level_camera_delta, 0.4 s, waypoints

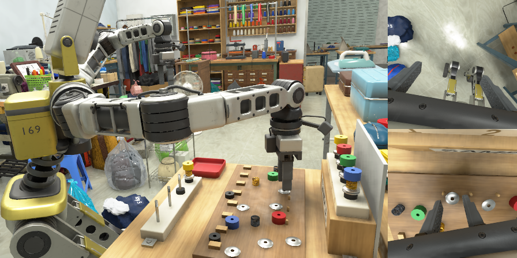R 197 337 693, 0 100 0, -6 0 -100, 37. L -119 165 1263, 0 100 0, 38 0 -92, 110. Base. Camera 377, -2 27 96, 100 6 0

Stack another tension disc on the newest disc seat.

R500516500500501500500 L500499500 B500500500
